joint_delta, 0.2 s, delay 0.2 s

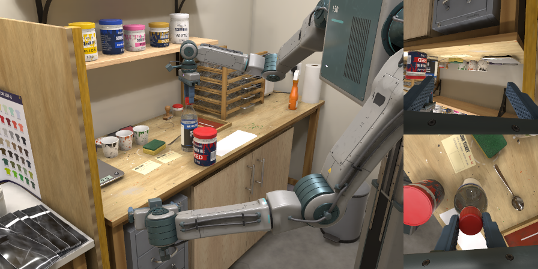R joints 15 52 87 51 -103 154, 510 -596 1041, 0 0 -100, 40 -92 0, 33. L joints 24 -3 59 67 -76 87, 650 20 912, 17 -91 -37, 98 18 2, 107. Torso joints 918. Camera 585 891 1511, -8 -92 -39, -100 8 1

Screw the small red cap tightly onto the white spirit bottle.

R499501503502499503527 L500500501500500501500
